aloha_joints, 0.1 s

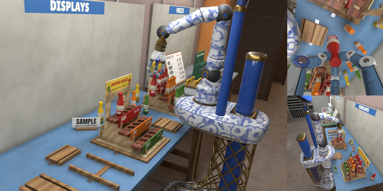R joints 22 -10 47 126 3 56 29, 349 138 335, 12 -3 -99, 99 -10 12, 18, tips 0 -17 146, 15 8 146, -15 9 145. Torso joints 593. Base. Camera -299 1527 715, 43 -84 -32, -87 -48 9
[0.386, -0.174, 0.816, 2.198, 0.058, 0.970, 0.504, 0.13, 0.000, -0.017, 0.146, 0.015, 0.008, 0.146, -0.015, 0.009, 0.145, 0.593, 0.000, 0.000, 0.000]

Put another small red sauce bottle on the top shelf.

[0.341, -0.003, 0.969, 2.083, -0.090, 0.973, 0.757, 0.02, 0.000, -0.007, 0.141, 0.001, 0.001, 0.138, -0.001, 0.001, 0.137, 0.593, 0.000, 0.000, 0.000]
